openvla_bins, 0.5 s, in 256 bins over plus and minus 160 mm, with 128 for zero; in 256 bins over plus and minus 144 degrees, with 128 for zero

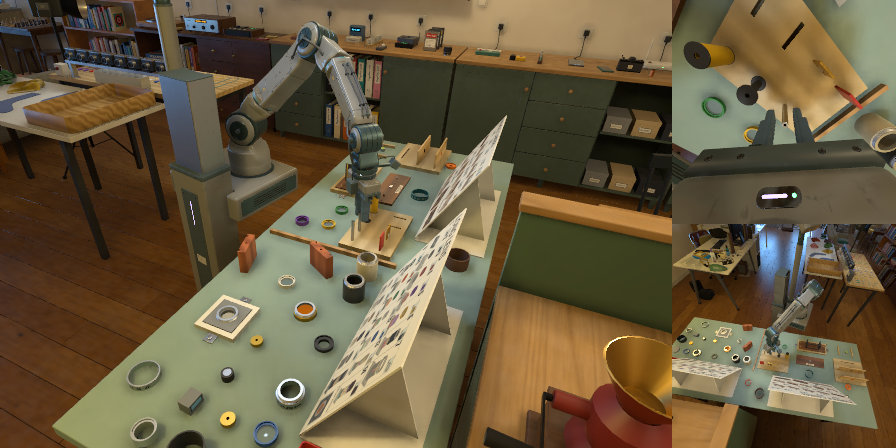R 72 -28 1171, -2 84 55, 40 51 -77, 25. Base. Camera 680, 2 -84 -54

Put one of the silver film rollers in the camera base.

128 129 128 128 128 128 0 128 128 128
